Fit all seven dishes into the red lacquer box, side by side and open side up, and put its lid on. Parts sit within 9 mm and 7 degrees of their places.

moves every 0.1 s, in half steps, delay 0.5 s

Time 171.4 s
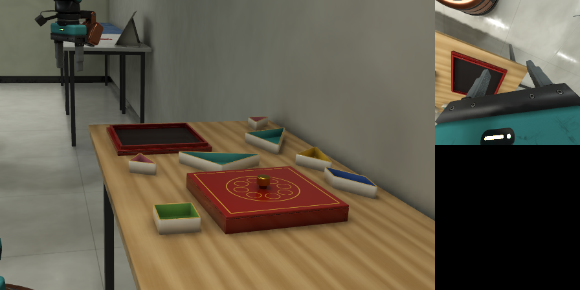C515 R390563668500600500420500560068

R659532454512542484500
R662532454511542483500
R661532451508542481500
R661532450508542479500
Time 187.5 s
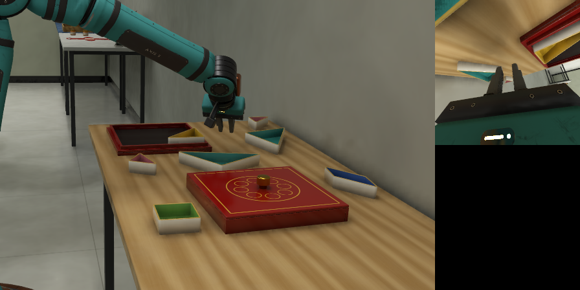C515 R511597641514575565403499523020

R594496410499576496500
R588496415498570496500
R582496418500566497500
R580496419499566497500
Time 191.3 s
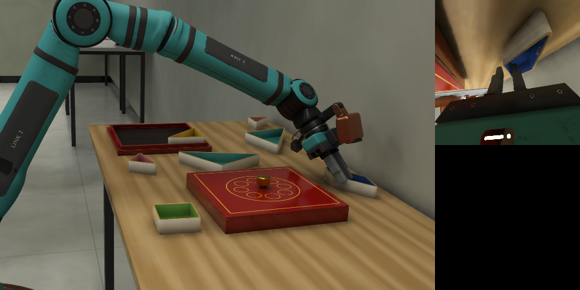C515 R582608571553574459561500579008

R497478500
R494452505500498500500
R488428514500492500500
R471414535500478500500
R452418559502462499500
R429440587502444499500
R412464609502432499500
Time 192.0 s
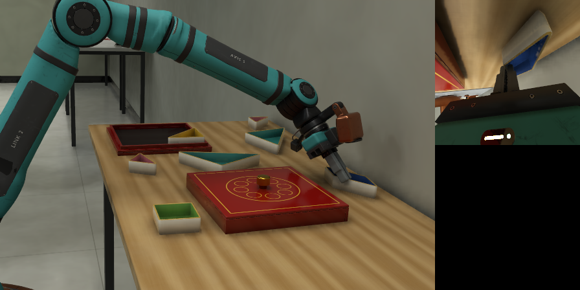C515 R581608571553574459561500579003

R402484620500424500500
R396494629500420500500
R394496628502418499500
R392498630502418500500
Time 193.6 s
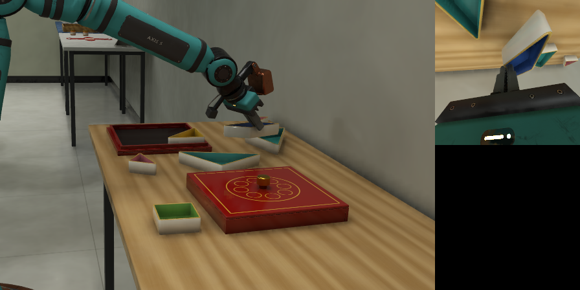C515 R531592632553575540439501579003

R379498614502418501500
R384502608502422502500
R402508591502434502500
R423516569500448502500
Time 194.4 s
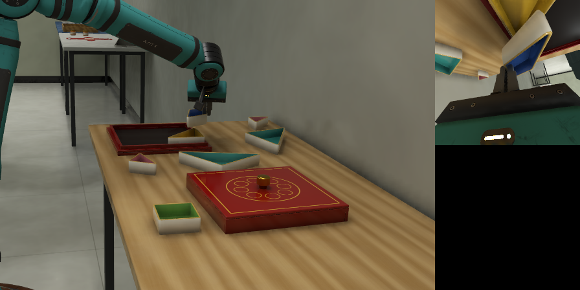C515 R491592673496575567400501494003

hold
hold
hold
hold
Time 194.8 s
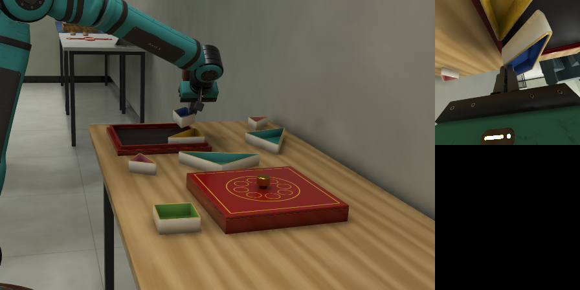C515 R481595683480574564405500470003

hold
hold
R499498497
hold
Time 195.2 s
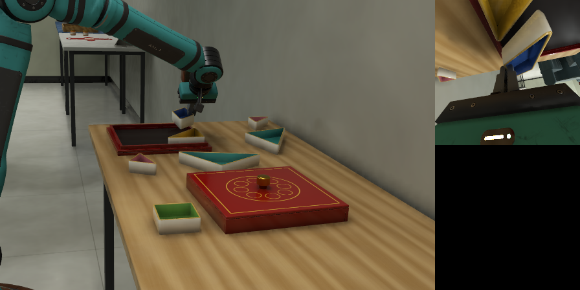C515 R480596683480574564405500469003

hold
R499496497
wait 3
R498500499499500502500
R499502497
R499506496
R499508496
R497510497
R496512499
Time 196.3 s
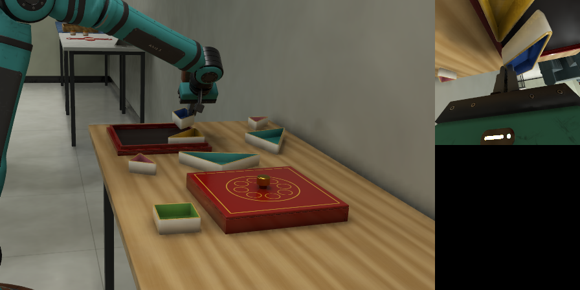C515 R481596683480574564405500469003

R498512499
R498512499
R498510499
R498510499
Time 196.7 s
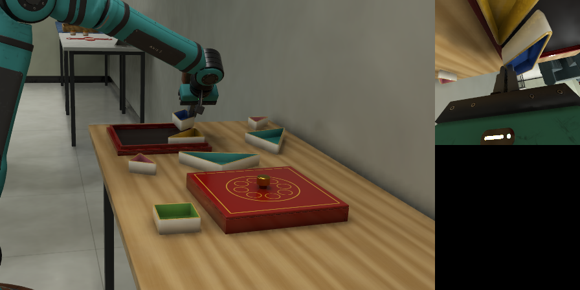C515 R481597683479574564405499469003

R498510499
R498510499
R498510499
R498510499
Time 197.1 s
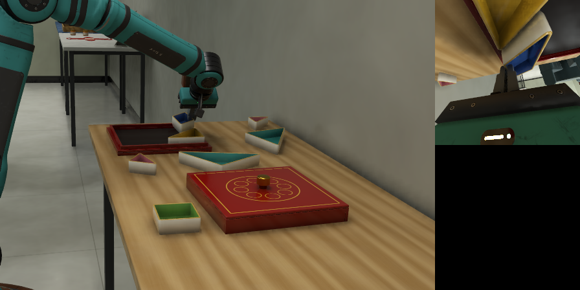C515 R481600683479574564405499469003

R500510500
R502510501
R502510501
R501510498
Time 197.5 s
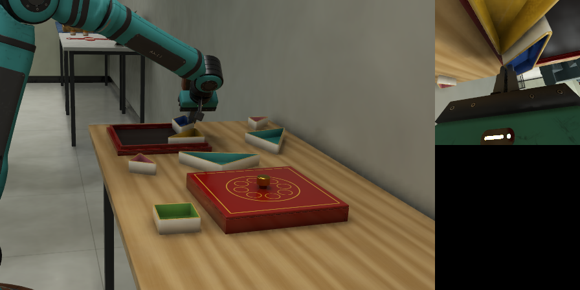C515 R481602683479574564405499469003

R501508498
hold
hold
R498496499500500500500
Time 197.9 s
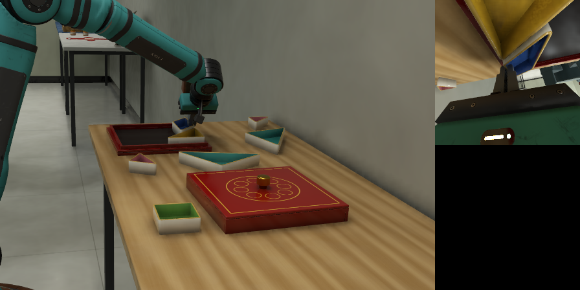C515 R481604683479574564405499469003

hold
hold
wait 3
R499498497500500500511
hold
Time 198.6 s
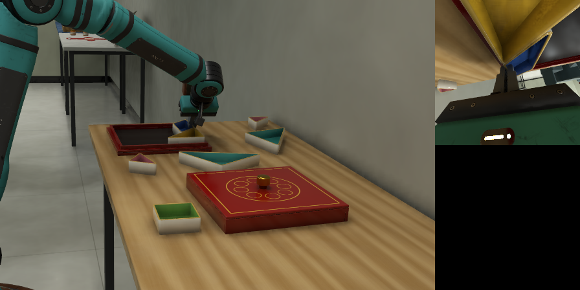C515 R481606683479574564405499469003

hold
hold
R498498499501498498500
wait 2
R498496499500500500500
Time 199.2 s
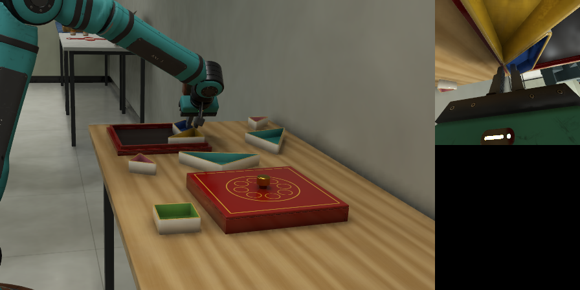C515 R481606683479574564405499469014

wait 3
R498492499
R498486499
R500472500
R503462503500502500500
R516462514500508500500
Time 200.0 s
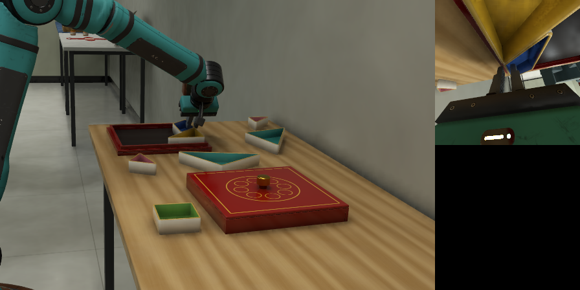C515 R481606683479574564405499469014

R535470528500514500500
R567484553500526500500
R597492574501538498506
R623496593500548498500
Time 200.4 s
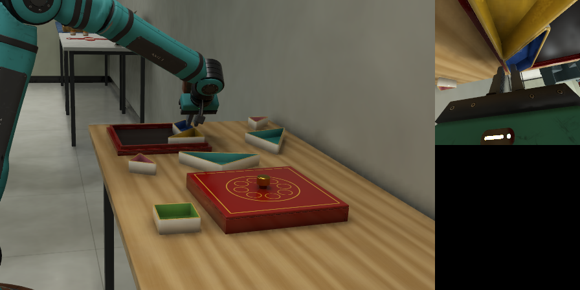C515 R481603683479574564405499469014

R637498602500554498500
R644498606500556498500
R645498607500556498500
R644498607500556498500
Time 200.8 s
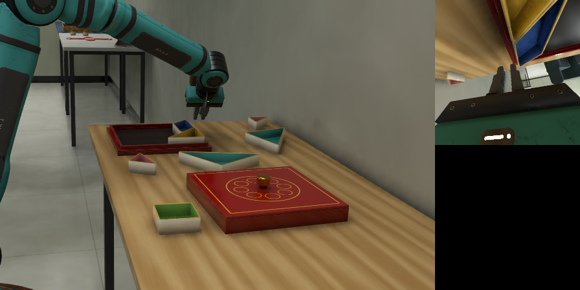C515 R488599688485574565402499478014

R640498603502556498500
R627500592502552498500
R606502577501544498500
R575502554501530497500
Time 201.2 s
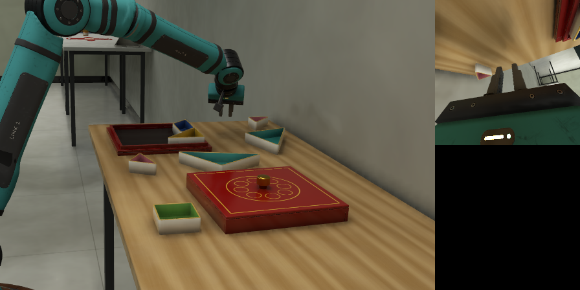C515 R511599705504575566400499507020

R545500533501518497500
R520498515501510497500
hold
hold
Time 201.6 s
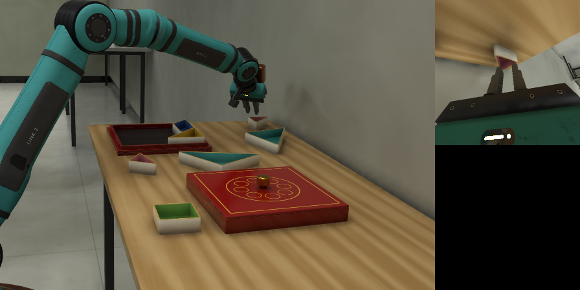C515 R534600721524575562407499537020

hold
hold
R497508499
R496520497
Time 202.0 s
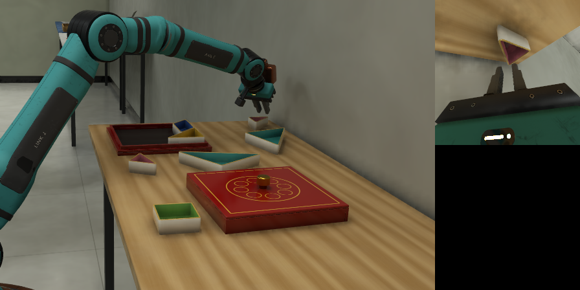C515 R541600727531575559412500547020

R496530497
R496534497
R496530497
R496524497
R497512499
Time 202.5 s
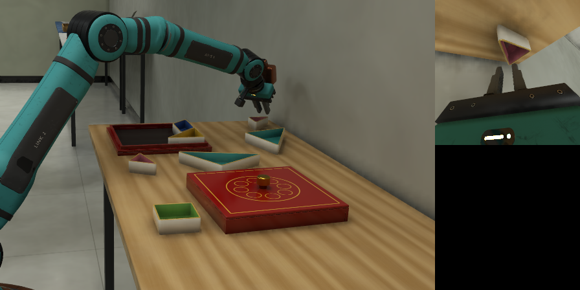C515 R541601727531575559412500547020

R497504499
hold
hold
hold
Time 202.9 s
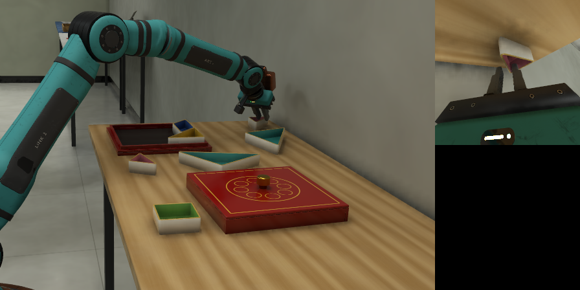C515 R541607727531575559412500547020

R497496499500498500480
hold
hold
hold
hold
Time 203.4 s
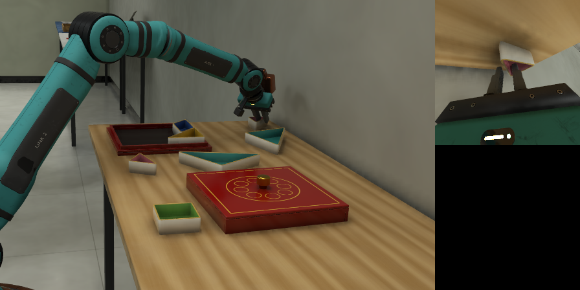C515 R541608727531575559412500547020

hold
R499490498
R499480498
R495456496500502500500
R487432489500504500500
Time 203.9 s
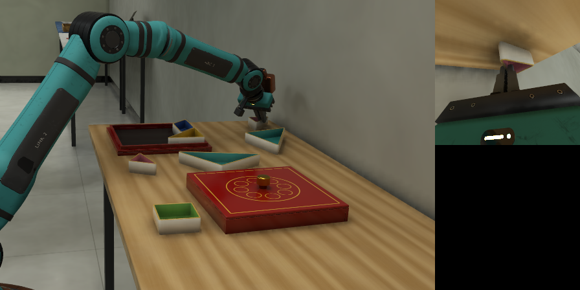C515 R541608727531575559411500546004

R468418469502508499500
R447418447502512499500
R420440421500518500500
R402462402500524500500
R390482389498528501500
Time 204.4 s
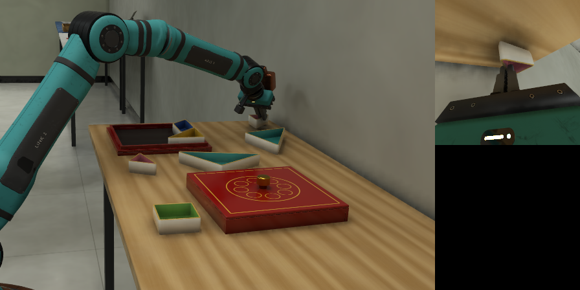C515 R541606727531575559411500547004

R385492384500528500500
R383496382498528501500
R383498380498528501500
R382498380497528500500
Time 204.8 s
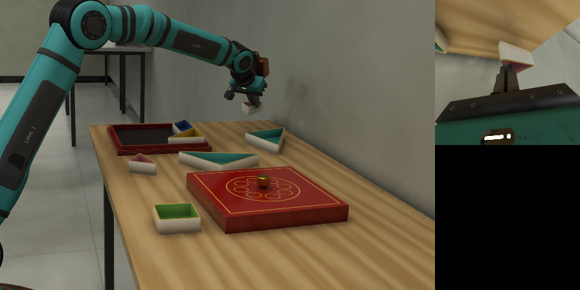C515 R532593717536574557415500553004

R383498379497528500500
R383498380499528499500
R383498379500530500500
R383498379500530500500
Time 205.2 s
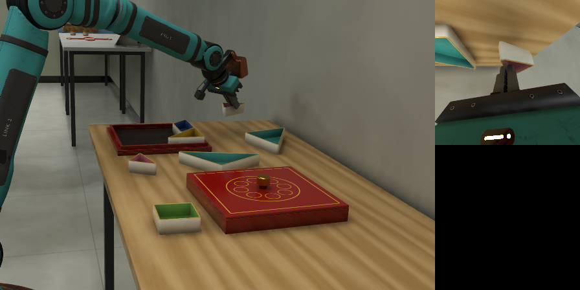C515 R514592698544574550425500566004

R384498379499530502500
R382498379499528502500
R384498378499528502500
R384496379499528502500
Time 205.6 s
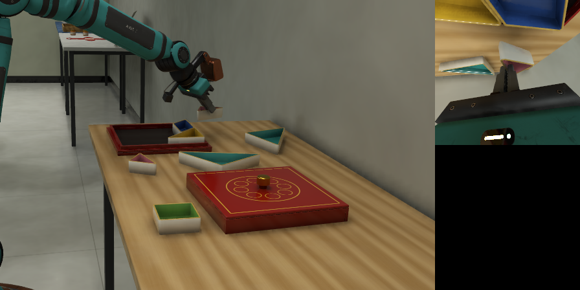C515 R495592679552574542437500577004

R389498382499528502500
R399504397497526501500
R417514412498522499500
R442528440
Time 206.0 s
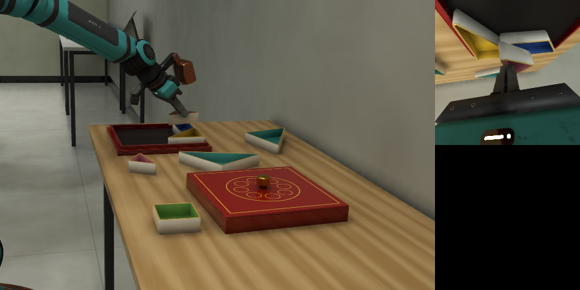C515 R475592659558574533450500587004

R466540464499508502500
R484538484499504502500
R494528494
R499514497
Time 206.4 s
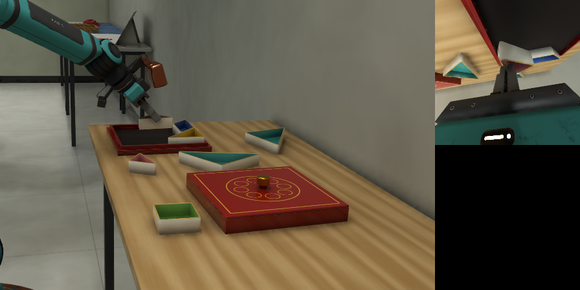C515 R457593640562574524464500593004

R499504497
hold
hold
hold
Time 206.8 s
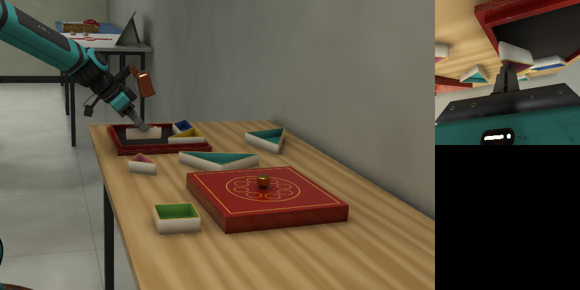C515 R452598634563575521469500595004

R498500499
R498504499
R498508499
R498508499
R499508497503500499500
R499508497
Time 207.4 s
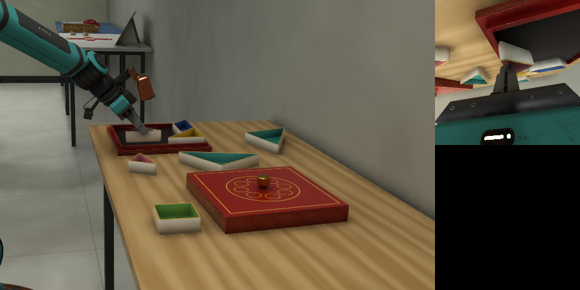C515 R451600634563575520469500595004

R499508497
R499510497
R499510496
R499510496
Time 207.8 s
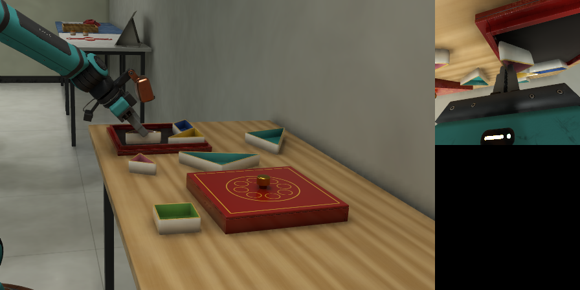C515 R451602634563575520469500595004

R499510496
R499510497
hold
hold
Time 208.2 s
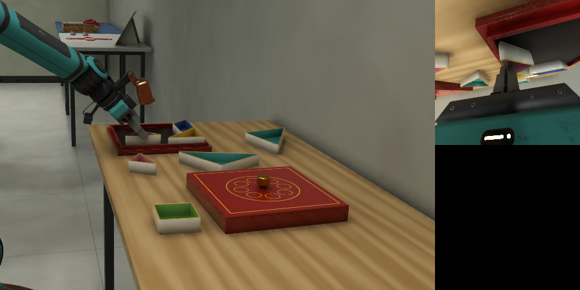C515 R451604634564574521469500595004

hold
R501498498500500500510
hold
hold
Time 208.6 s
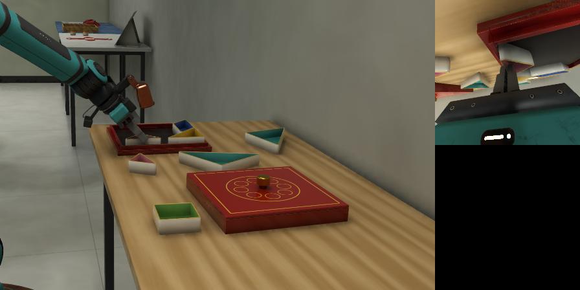C515 R451606633564574521469500595004

hold
hold
R498498499
hold
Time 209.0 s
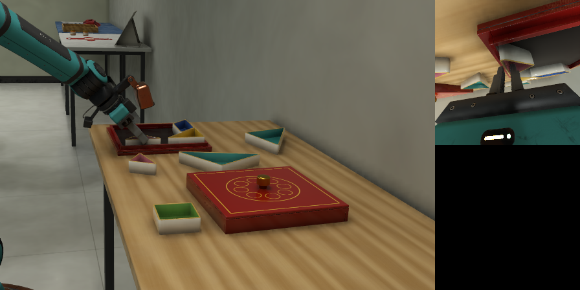C515 R451606633563574521469500595014

hold
R499492497
R499486497
R499470497
R499460496500498500507
R500460487500490500500
R500470475499480502500
R498484461499468502500
R496492449499460502500
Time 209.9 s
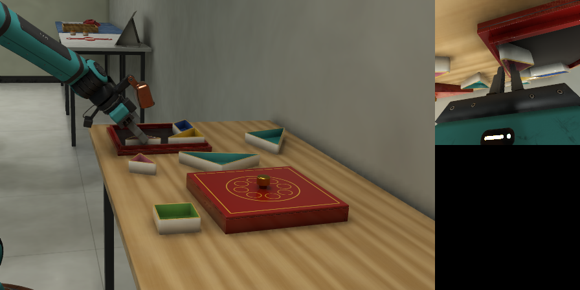C515 R451605633563574521469500595014

R496498444499458502500
R497498445499458502500
R496498447499460502500
R496498449499460502500
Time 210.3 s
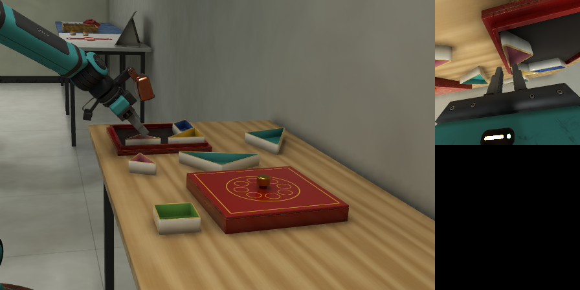C515 R451600632562575524465500594021

R496496449499460502500
R496496449499460502500
R494498448497458500500
R495500442497454500500
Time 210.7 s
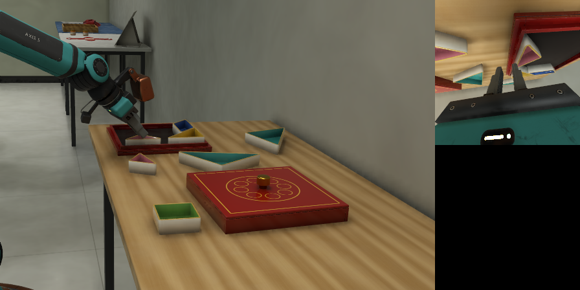C515 R451599623554576536445500583021

R493500435498450501500
R494500430498446501500
R493502429500444500500
R494504438500450500500
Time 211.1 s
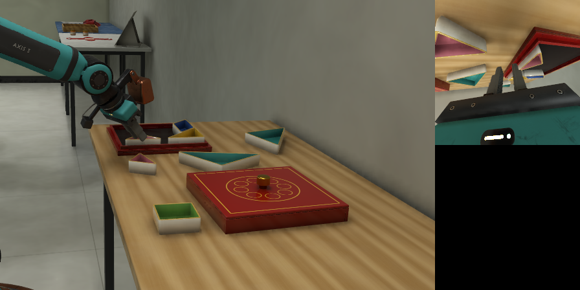C515 R451599615544577547427499569021

R496504454500464500500
R497504473498480501500
hold
hold
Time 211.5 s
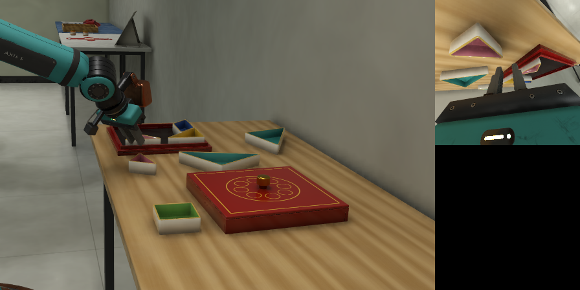C515 R450599605529578556412500547021

hold
R500508498
R499520496
R499532496
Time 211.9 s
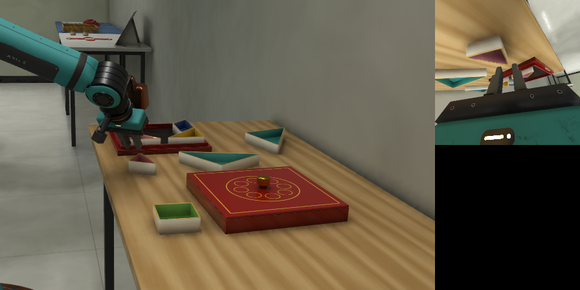C515 R449600596516577561403500525021

R499536496
R500532498
R500524498
R500514498
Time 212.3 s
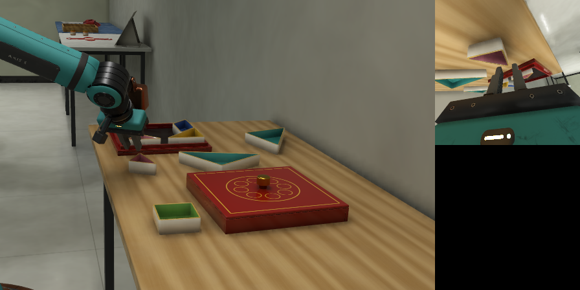C515 R449601596515578561403500524021

hold
hold
hold
R498498499500498500480
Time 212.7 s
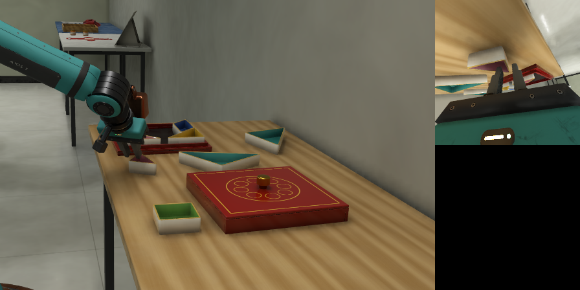C515 R449606595515578561403500524021

hold
hold
hold
hold
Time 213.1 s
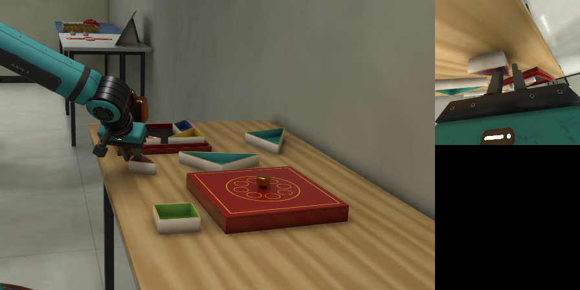C515 R449608595515578561403500524021

hold
R500492500
R500482500
R501458504
R501436512500502498500
R503422536500504498500
R507422564500506500500
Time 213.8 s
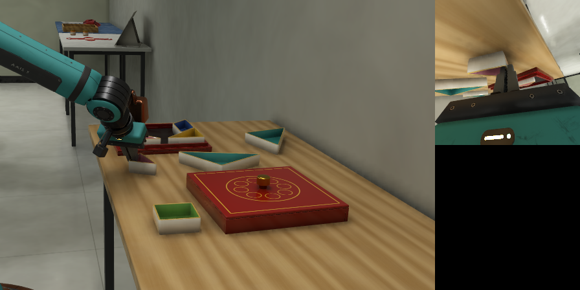C515 R449608595514578561403500523003

R513442600500508500500
R518462627502510499500
R521480648502512499500
R521490658502514499500
